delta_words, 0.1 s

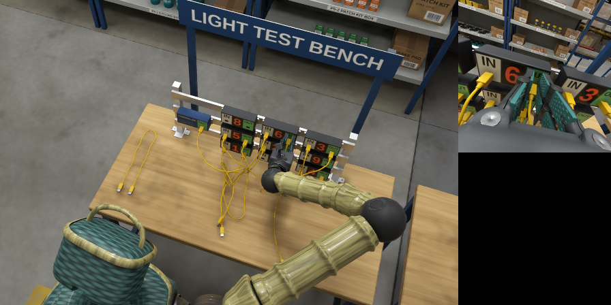R 272 1469 992, 32 29 90, 94 1 -34, 15. Base. Camera 2591, 3 84 54, 100 -3 0

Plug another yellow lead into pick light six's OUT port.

R right 0 open 21 B500500500
